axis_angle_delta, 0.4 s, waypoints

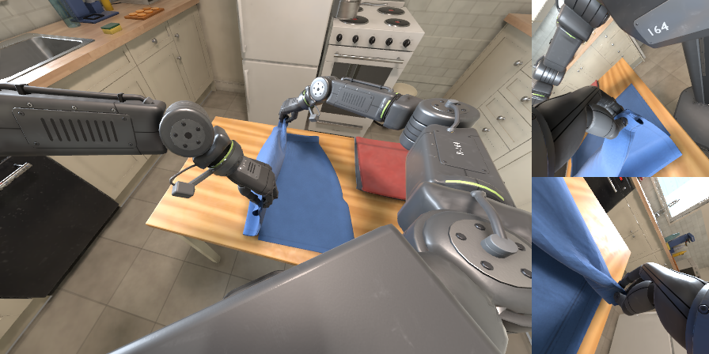R 631 -333 83, 23 -12 -96, 62 78 5, 0, tips 16 44 99, 18 56 106, 1 49 104, -10 45 102, -24 46 92. L 287 -83 194, 0 -1 -100, 52 85 -1, 0, tips 15 -40 101, 17 -52 106, 4 -50 105, -10 -45 103, -23 -45 92. Base. Head -22 55. Camera 118 -33 538, 53 -21 -82, -37 -93 0

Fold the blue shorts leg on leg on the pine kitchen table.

right position: 0.1 0.4 0.0; rotation: -0.21 0.96 -0.18 0.2; thumb: 0.3 2.6 -1.9; index: -0.2 -2.9 -1.3; middle: 0.2 -1.1 -0.6; ring: 0.0 0.1 0.0; little: 0.0 0.0 0.0
left position: 0.4 0.5 0.0; rotation: -0.89 0.44 0.11 0.5; thumb: 0.5 -2.9 -2.1; index: -0.1 2.8 -1.4; middle: 0.0 1.3 -0.6; ring: 0.0 0.1 -0.1; little: 0.0 0.0 0.0
base: -1.5 -2.3 0.0
head: 0.1 0.0
